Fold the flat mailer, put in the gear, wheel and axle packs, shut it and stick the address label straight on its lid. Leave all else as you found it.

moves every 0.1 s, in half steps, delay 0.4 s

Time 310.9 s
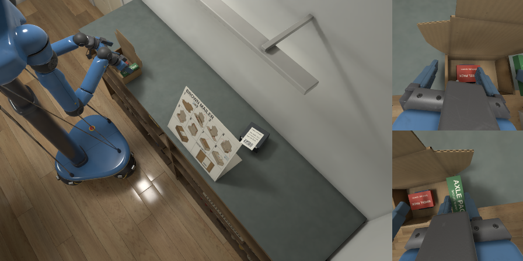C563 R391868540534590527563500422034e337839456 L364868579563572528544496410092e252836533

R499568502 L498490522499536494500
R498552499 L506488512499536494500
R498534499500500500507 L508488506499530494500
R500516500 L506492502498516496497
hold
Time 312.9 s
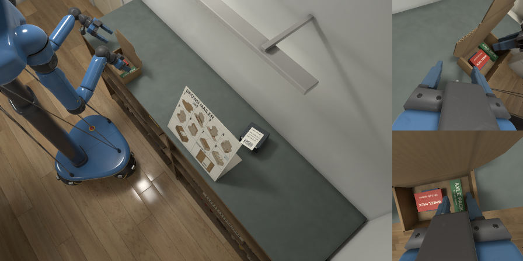C563 R388872545533589530565501424041e337839456 L358863596575561473472492404068e273838546

R558484462514466498500 L512486507501536493500
R552486470514464498497 L511488509499534494497
R538488481514464498500 L511488509498534493500
R523488493512466497497 L511488506499530494497
R513490503512466497500 L506492502500516497500
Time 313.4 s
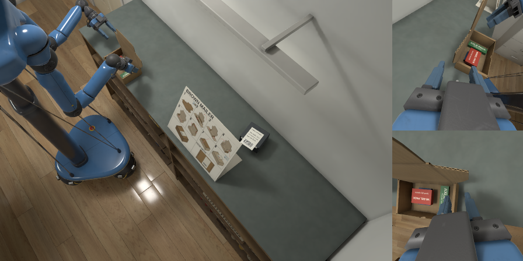C563 R403865533521584550585509448035e334839454 L362859597565556449441495420062e283836561

R505492507513466500497 L500498500500504500497
R505492507514464501500
R505492507514464498500 L498498499500500500497
R507492508514466498500
R505492509513466500500 L500500500500500500497
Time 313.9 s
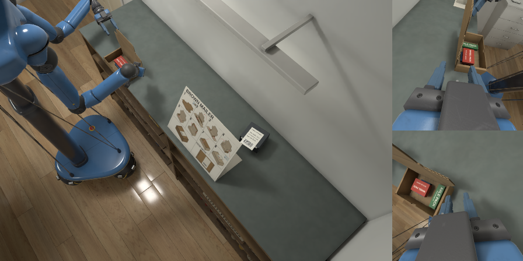C563 R411862531503576564597513480026e342839459 L364857599553553434423497436053e289832571

R507492508513466500500
R507492508516466500500 L500500500500500500497
R507492508516466500500
R507492508514466498500 L500500500500500500497
R507492508513466500500
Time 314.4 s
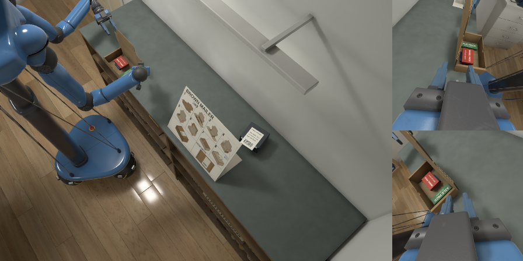C563 R413860533480567571598512516026e353837463 L364857599553553434423497436047e289832570

R507492508513464500500 L500500500500500500497
R507492508514464498500
R504494508511470499500 L500498500500500500497
R502496504506484499500
L498498499500500500497
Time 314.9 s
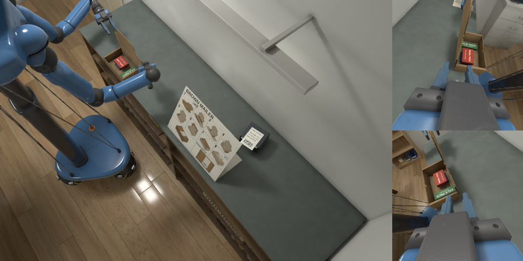C563 R415858535456557569587508549026e368833468 L364857599553553434423497436038e290832571

hold
L498500499500500500497
hold
hold
hold
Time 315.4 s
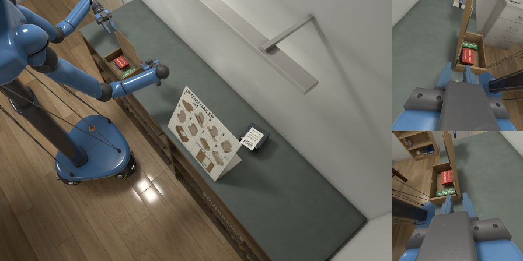C563 R416857536444553564577503564026e374830470 L364857599553553434423497436032e289832571

R501500498
hold
R500500500 L500498500500500500497
hold
hold
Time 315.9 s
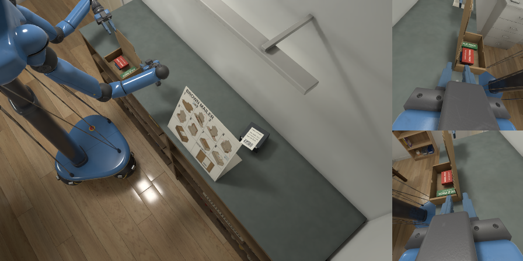C563 R416857536445553564577503564026e374830470 L364857599553553434423497436029e289832571

hold
hold
R483514515500504500500 L513512487500512500500
R468526531500506500500 L527522476500520500500
R467528535500504500500 L532526469500516500500
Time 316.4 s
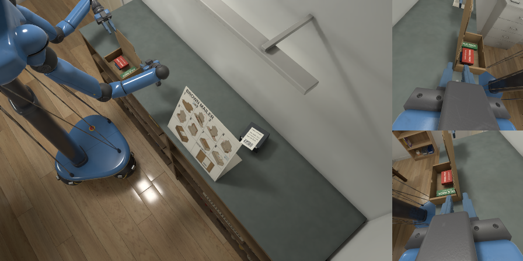C563 R416857536445553564577503564026e374830470 L364857599553553434423497436026e290832571

R476524530 L527528466
R486514517 L516518477
R495504503
hold
R498498499500500500474 L498498499500500500474
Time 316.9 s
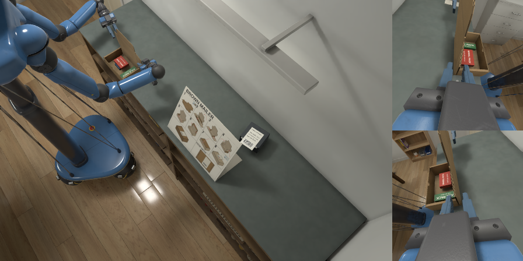C563 R410863543446553566579503562026e368832471 L370862592545553428417497445026e294830571

hold
R500500500
hold
hold
hold
